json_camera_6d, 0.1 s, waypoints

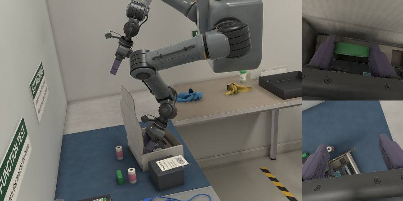R -174 -151 1541, -41 85 33, -1 -37 93, 91. L -34 222 1467, -53 84 11, -32 -32 89, 59. Base. Camera 797, -10 -93 -37
{"right": {"position": [-0.174, -0.151, 1.541], "rotation": [-0.910, -0.382, -0.159, -0.009, -0.367, 0.930], "gripper": 0.091}, "left": {"position": [-0.034, 0.222, 1.467], "rotation": [-0.788, -0.435, -0.437, -0.319, -0.318, 0.893], "gripper": 0.059}, "base": [0.000, 0.000, 0.000]}

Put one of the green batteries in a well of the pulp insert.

{"right": {"position": [-0.175, -0.152, 1.541], "rotation": [-0.910, -0.384, -0.158, -0.007, -0.366, 0.930], "gripper": 0.091}, "left": {"position": [-0.034, 0.230, 1.470], "rotation": [-0.788, -0.431, -0.440, -0.324, -0.317, 0.891], "gripper": 0.054}, "base": [0.000, 0.000, 0.000]}
